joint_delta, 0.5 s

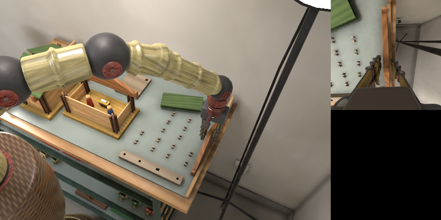R joints 26 59 20 52 0 50 -42, 723 -334 74, 0 0 -100, 28 -96 0, 32. Torso joints 377. Base. Camera 123 -641 1025, 47 43 -77, 68 -73 0

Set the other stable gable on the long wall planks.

R500500500500500500500468 B500500500
